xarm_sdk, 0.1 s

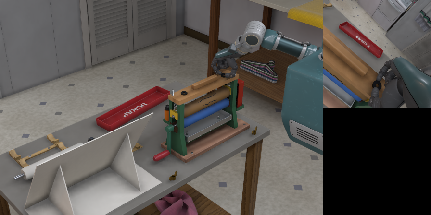R 602 -253 241, 0 0 -100, 100 10 0, 9, tips 18 30 107, 18 62 108, 6 45 63, -10 43 56, -22 41 51. Base. Camera -479 1069 1116, 63 -58 -51, -68 -73 -1
arm.set_servo_cartesian([602.2, -253.1, 240.8, 180.0, 0.0, 95.7])
arm.set_gripper_position(80)
arm.move_thumb(18.0, 29.6, 106.8)
arm.move_index(18.4, 62.3, 108.0)
arm.move_middle(6.3, 45.0, 62.8)
arm.move_ring(-9.8, 42.8, 55.8)
arm.move_little(-21.8, 41.4, 50.7)
base.move(0.0, 0.0, 0.0)

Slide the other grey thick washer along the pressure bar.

arm.set_servo_cartesian([602.2, -252.5, 242.0, 180.0, 0.0, 95.7])
arm.set_gripper_position(72)
arm.move_thumb(18.0, 28.6, 106.8)
arm.move_index(19.4, 62.3, 108.0)
arm.move_middle(6.3, 45.1, 62.8)
arm.move_ring(-10.0, 43.0, 55.7)
arm.move_little(-21.4, 41.5, 50.7)
